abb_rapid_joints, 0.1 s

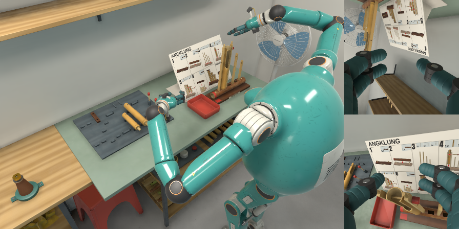R joints 82 94 -46 126 81 -56 151, 496 -233 397, 77 31 -56, 18 -95 -27, 46, tips 0 -32 145, 12 31 147, -12 31 147. L joints 9 63 10 120 114 -51 -122, 427 234 255, 47 -83 -28, 84 53 -15, 40, tips 0 29 145, 12 -28 146, -12 -28 147. Torso joints 483. Base. Camera -299 833 961, 59 -47 -66, -64 -77 -2
T_ROB_R: MoveAbsJ [82.1,94.4,-45.5,126.0,81.0,-56.3,151.2], vmax, fine, tool0;
T_ROB_R: g_MoveTo 45.9;
T_ROB_R: Set_thumb [0.0,-31.9,145.1];
T_ROB_R: Set_index [11.5,31.1,146.8];
T_ROB_R: Set_middle [-11.5,31.0,146.5];
T_ROB_L: MoveAbsJ [9.4,63.4,10.2,120.2,114.1,-50.6,-122.1], vmax, fine, tool0;
T_ROB_L: g_MoveTo 39.7;
T_ROB_L: Set_thumb [0.0,28.9,145.3];
T_ROB_L: Set_index [11.5,-27.8,146.2];
T_ROB_L: Set_middle [-11.5,-28.0,146.8];
Set_torso [482.7];
Set_base [0.0,0.0,0.0];

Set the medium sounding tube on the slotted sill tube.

T_ROB_R: MoveAbsJ [79.0,96.9,-44.3,126.9,79.1,-46.0,147.0], vmax, fine, tool0;
T_ROB_R: g_MoveTo 46.2;
T_ROB_R: Set_thumb [0.0,-32.1,145.2];
T_ROB_R: Set_index [11.5,31.4,146.8];
T_ROB_R: Set_middle [-11.5,31.3,146.5];
T_ROB_L: MoveAbsJ [14.1,70.1,3.8,117.5,109.5,-49.3,-112.7], vmax, fine, tool0;
T_ROB_L: g_MoveTo 41.0;
T_ROB_L: Set_thumb [0.0,29.8,145.5];
T_ROB_L: Set_index [11.5,-28.7,146.3];
T_ROB_L: Set_middle [-11.5,-28.7,147.0];
Set_base [0.1,0.1,0.0];
